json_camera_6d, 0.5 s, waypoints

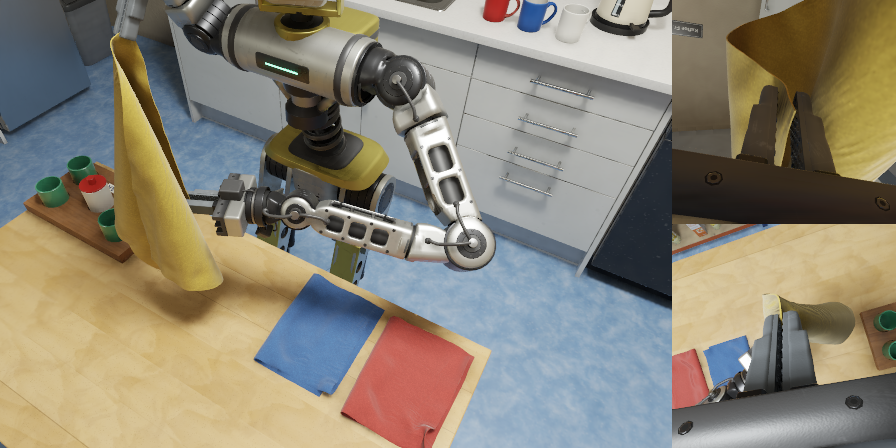R -278 -258 684, -34 90 27, -81 -43 40, 2. L -269 -42 908, -99 -8 11, -13 72 -68, 11. Base. Camera 1691, 1 -69 -72
{"right": {"position": [-0.278, -0.258, 0.684], "rotation": [-0.473, 0.079, -0.878, -0.812, -0.427, 0.399], "gripper": 0.002}, "left": {"position": [-0.269, -0.042, 0.908], "rotation": [0.024, 0.692, 0.722, -0.132, 0.718, -0.684], "gripper": 0.011}, "base": [0.000, 0.000, 0.000]}

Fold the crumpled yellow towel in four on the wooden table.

{"right": {"position": [-0.278, -0.258, 0.684], "rotation": [-0.472, 0.079, -0.878, -0.813, -0.426, 0.398], "gripper": 0.000}, "left": {"position": [-0.269, -0.041, 0.908], "rotation": [0.024, 0.692, 0.722, -0.131, 0.718, -0.684], "gripper": 0.000}, "base": [0.000, 0.000, 0.000]}
